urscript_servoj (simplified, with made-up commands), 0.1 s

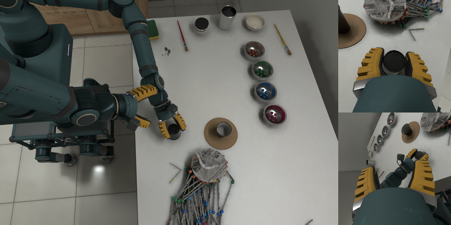R joints -17 10 -35 140 137 25 60, 497 -246 276, 77 21 -60, -29 -73 -62, 69. L joints 14 99 56 86 46 -24 37, 575 -255 47, 35 -75 -56, -91 -42 0, 44. Torso joints 94. Camera 527 -518 896, 4 37 -93, 100 -9 1
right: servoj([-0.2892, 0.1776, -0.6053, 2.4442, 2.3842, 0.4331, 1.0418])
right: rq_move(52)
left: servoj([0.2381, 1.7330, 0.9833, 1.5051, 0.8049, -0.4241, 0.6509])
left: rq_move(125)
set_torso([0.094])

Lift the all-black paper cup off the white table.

right: rq_move(55)
left: rq_move(145)
